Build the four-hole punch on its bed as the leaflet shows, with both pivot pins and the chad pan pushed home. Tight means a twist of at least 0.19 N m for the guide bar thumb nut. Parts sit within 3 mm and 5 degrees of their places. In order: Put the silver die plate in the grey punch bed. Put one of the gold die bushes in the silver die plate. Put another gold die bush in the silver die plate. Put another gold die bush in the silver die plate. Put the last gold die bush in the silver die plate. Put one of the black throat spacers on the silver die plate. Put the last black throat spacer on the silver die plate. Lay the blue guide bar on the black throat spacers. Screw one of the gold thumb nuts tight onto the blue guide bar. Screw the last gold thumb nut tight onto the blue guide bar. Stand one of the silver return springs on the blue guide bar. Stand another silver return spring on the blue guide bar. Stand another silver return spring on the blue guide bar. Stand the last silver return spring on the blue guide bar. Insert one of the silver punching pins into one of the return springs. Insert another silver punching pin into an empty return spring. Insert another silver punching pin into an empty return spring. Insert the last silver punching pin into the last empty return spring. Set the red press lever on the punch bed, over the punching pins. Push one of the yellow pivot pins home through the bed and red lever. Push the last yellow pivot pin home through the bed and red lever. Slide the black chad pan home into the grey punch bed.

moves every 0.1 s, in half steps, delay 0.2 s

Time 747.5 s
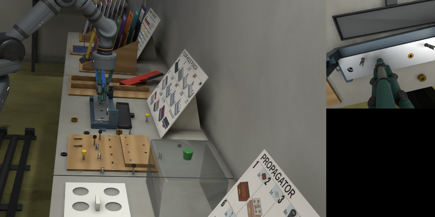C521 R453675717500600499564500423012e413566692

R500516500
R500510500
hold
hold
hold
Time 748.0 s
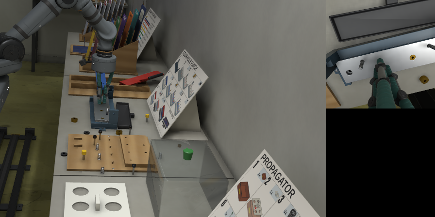C521 R453678717500600499563500423012e414567692

R498502502
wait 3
R500500500
R500502498
hold
hold
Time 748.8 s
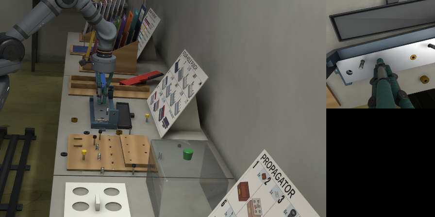C521 R453678717500600499563500423012e414567693

R500500500
hold
hold
R500500500500500500510
R500500500500500500508
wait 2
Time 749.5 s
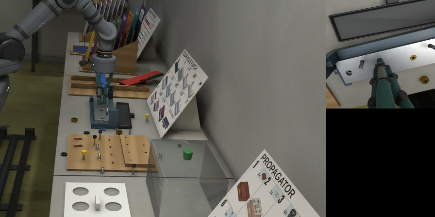C521 R453679717500600499563500423016e414567693

hold
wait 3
R517486487500494498486
R534474473498488496500
R558474452498480496500
R573482440496474494500
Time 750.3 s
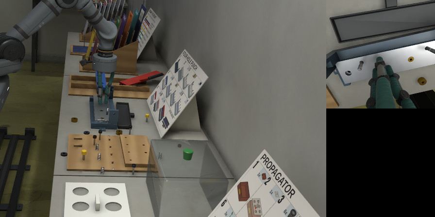C521 R457676714501600499567498426014e415566690

R582486432497472492500
R581486434497472492500
R582486432497472492500
R584486432497472492500
R584486432497472490500
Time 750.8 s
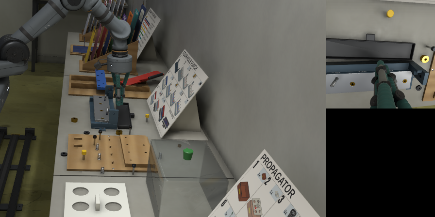C521 R476672699507600497582492443003e423566682

R581486434497472490500
R581486434497472490500
R582486432497472490500
R581486434497472492500
R583486434497470492500
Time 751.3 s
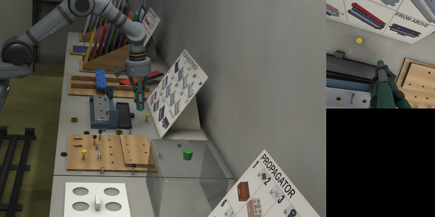C521 R501668679517599498594483470003e436569667

R583486434499470490500
R584486432499472490500
R582486432497472490500
R581488434497472490500
R579500438499472490500
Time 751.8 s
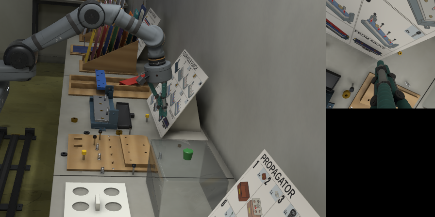C521 R523664660524597501597476497003e449577652

R573518444499476490500
R551548460499484492500
R527572482500490496500
R510572497
R504558500
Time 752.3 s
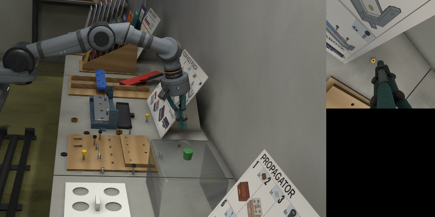C521 R538671648529596504595471515003e458590642

R500532502
R500510502
hold
hold
hold
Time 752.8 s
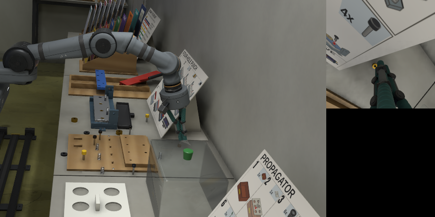C521 R539681648529595505594470516003e460596641

hold
hold
R500500502
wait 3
R500514500e499510508
R502528500500500498500
R502522502
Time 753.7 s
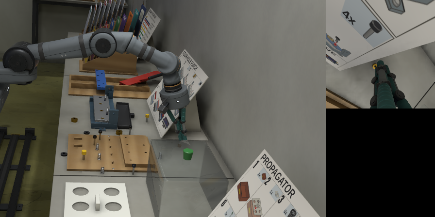C521 R539681648529595505594470516003e460596642

hold
R500498498
hold
hold
R500502500
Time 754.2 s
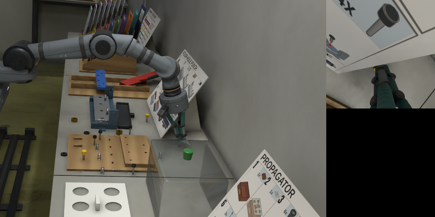C521 R539684648530595505594469516003e460597643

R500504500
R500504500
R502504502
R500506502
R500500500
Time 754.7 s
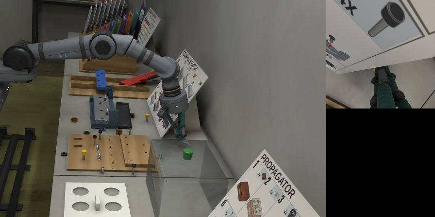C521 R539685648530595505594469516003e460598643

hold
hold
hold
hold
hold
R492502499
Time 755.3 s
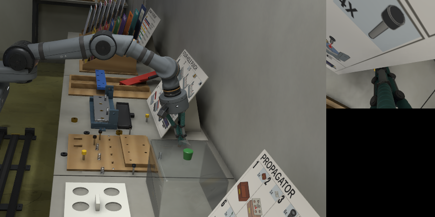C521 R539685648530595505594469516003e460598643

R482502499
R474502498
R472502496
R472500496
R470500496
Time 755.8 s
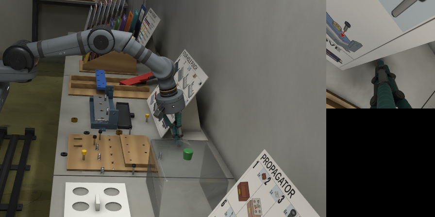C521 R535685648530595505594469516003e457591643

R470500496498500502500
R472500494
R472500496
R470500496
R470500496
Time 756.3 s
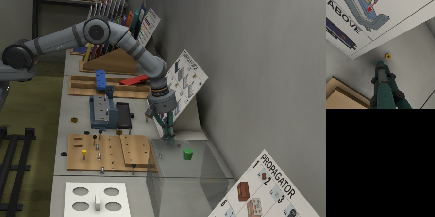C521 R527685646530595504594469516003e453584644

R472498496
R474496496
R478488496
R488474499
R496464500
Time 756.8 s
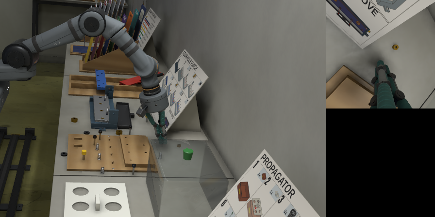C521 R520684645530595504594469516003e449578644

R500476500
R500492500
hold
hold
R500500500502508502523
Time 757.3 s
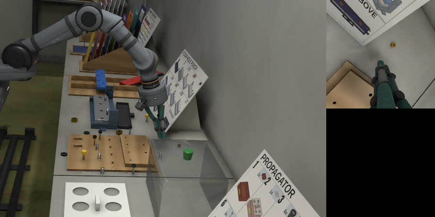C521 R519679645530595504594470516003e447575644

R500502500502516504500
R500502500502520506500
R498502500504522506500
R498502500504522506500
R498502498502522506500
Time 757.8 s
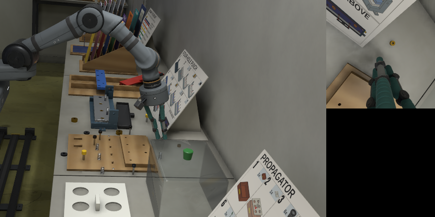C521 R519679645526596502596473502026e448577645

R500502500502522506500
R500502500504520506500
R498502498504520506500
R498500498502522506500
R498500500502522506500
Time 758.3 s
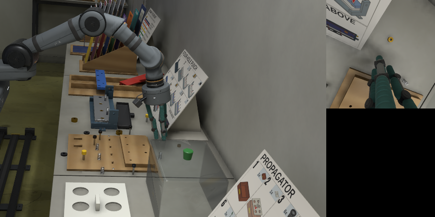C521 R519679645521598500596480482026e450580646

R498502502504522506500
R500502500504520506500
R500502500502520506500
R498502500502522506500
R498502500504522506500
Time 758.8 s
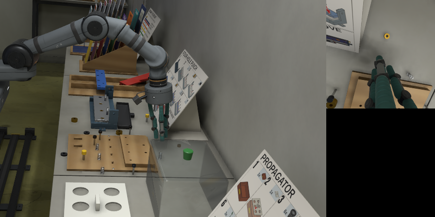C521 R518680645514599498591486462026e453584646

R498502498504522506500
R498502498504520506500
R500502502502520506500
R500502502502522506500
R498500500504522506500
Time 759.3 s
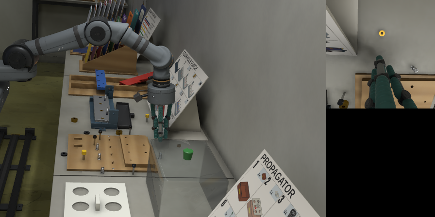C521 R518680644509600498583492445026e455587645

R498502498504522506500
R498502498504520506500
R498502502504520506500
R500500500502520506500
R500502502502516506500
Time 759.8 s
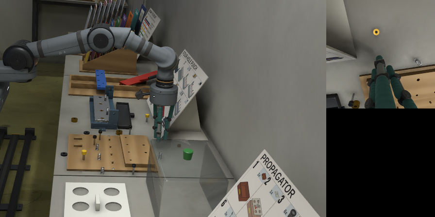C521 R517680644502600499569498428026e458593644

hold
hold
hold
R512500501501500492500
R526500504503502486500
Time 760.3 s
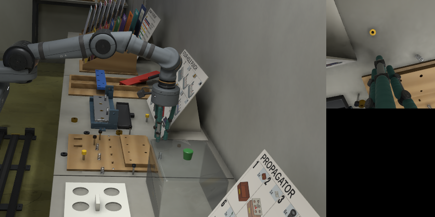C521 R517681645499600500564500423026e460597643

R534498507503502482500
R538498505504500480500
R538498505504500478500e487492511
R538498505502500478500e487492513
R538498507502500480500
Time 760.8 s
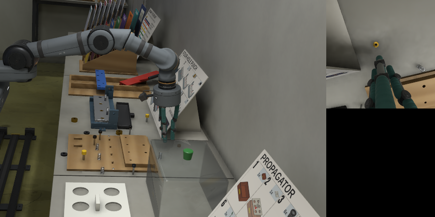C521 R526681646515599503562493422026e457594644

R538498505504500480500
R534500505503500482500
R528498506501500484500
R516498503501500490500
hold
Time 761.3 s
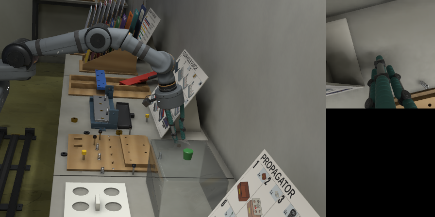C521 R535680648531595505561484422026e455593646

hold
R500500502
R502502502
R504514502
R506526502
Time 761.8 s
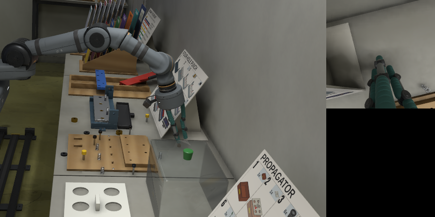C521 R536680648533594505560483422026e455593646

R508528503
R508522503
hold
R500504500
hold
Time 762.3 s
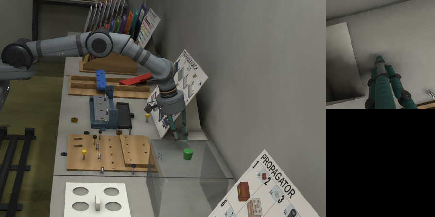C521 R538686648533594505560483422026e457597646

R500500500500498500485
hold
hold
hold
hold
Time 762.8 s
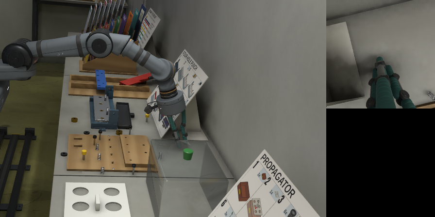C521 R538686648533594505561483423018e457597646

hold
hold
R500500500500500500490
hold
hold
hold
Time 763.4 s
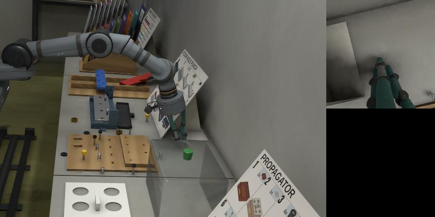C521 R538686648533594505561483423017e457597646

hold
R500472500
R500440500
R498412500
R496400502
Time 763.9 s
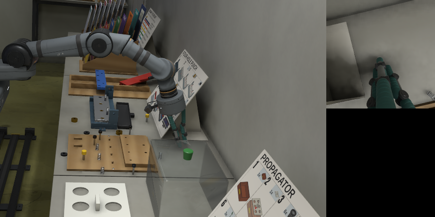C521 R538682648533594505561483423017e456594646

R487398513
R474408528
R452444552
R432480571e439448559
R424502578
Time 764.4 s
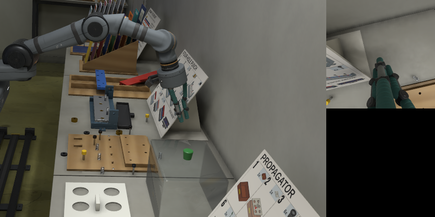C521 R535659651533594506561483422017e451582647

R421510580
R424512578
R424512578
R424512578
R424510578
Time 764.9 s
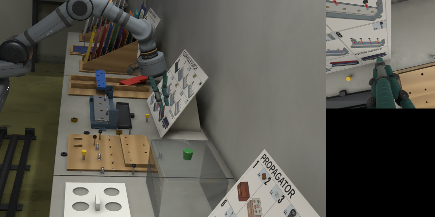C521 R515657671534594506561483423017e434569663

R424510578
R424512578
R424512578
R426510578
R424510578
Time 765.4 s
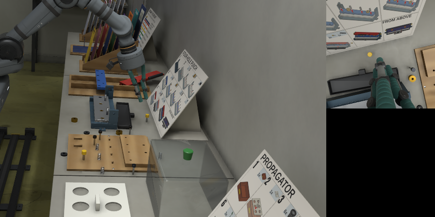C521 R492661695534594506561483423017e415563678

R423510580
R426512578
R426512576e444506544
R424512578
R424510578
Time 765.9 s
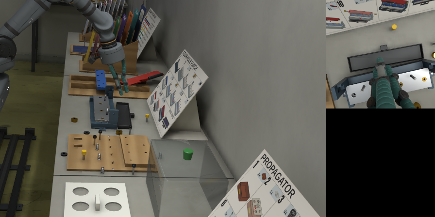C521 R472664717533594505561483423017e400562691

R430520573
R439530565
R458540545
R480546521
R496532506
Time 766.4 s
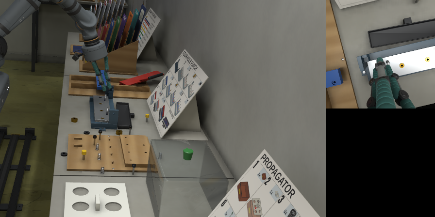C521 R453669736533594505561482423017e390566702

hold
R498500500
hold
hold
R500508498
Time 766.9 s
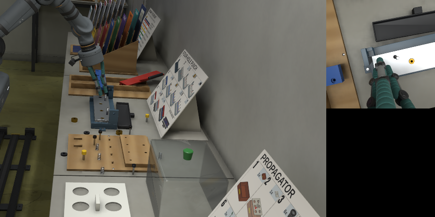C521 R451675737533594505561483423017e391568703

R498514498
R498514498
R498508500
R500504500
hold
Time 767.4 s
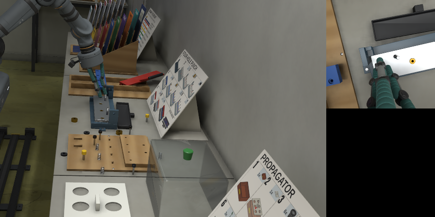C521 R451677737533594505561483423017e391569704

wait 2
R502502502
hold
R502502504
R500502502
R500500500
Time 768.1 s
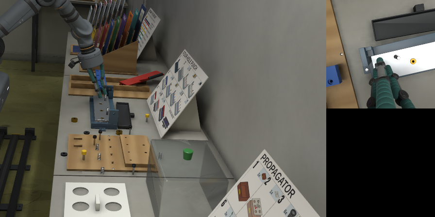C521 R451678737533594505561483423017e392569704

hold
R500500498
hold
hold
hold
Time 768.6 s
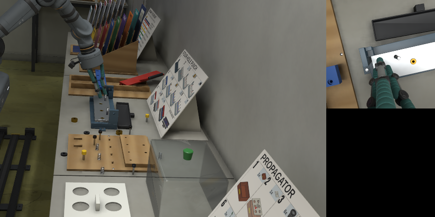C521 R451678737533594505561483423017e392569704

R500500500500502500510
R500500500500502500508
hold
hold
hold
hold
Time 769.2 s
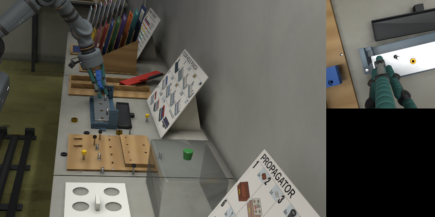C521 R451677737533594505560483422025e391569704

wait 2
R498476494498498500500
R495454482498494500510
R492456447498488504500
R489474415496482506500
R488492399495478508500
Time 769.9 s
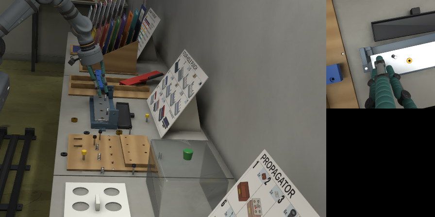C521 R450671734533594505563482425026e389563699

R486502395493476508500
R484506394493476508500
R484508394493476508500
R484506392493476509500
R486506395493476509500e512486447
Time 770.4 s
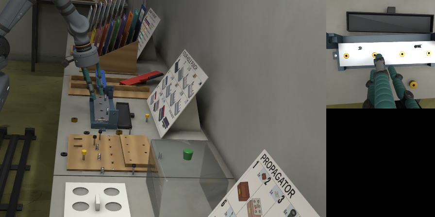C521 R446670707526596508579483441035e391554682

R486506397493476508500e512488449
R482506396493476508500
R484508394493476508500e514494449
R486508393493476508500e508502454
R484506394491476507500e507506458
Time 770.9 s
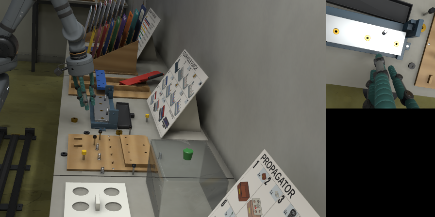C521 R442671678518598508591487460035e395550667

R482506394491476507500e514504455
R484508392491476507500e518502451
R485508390491476509500
R482506392491476509500
R484506394493476508500
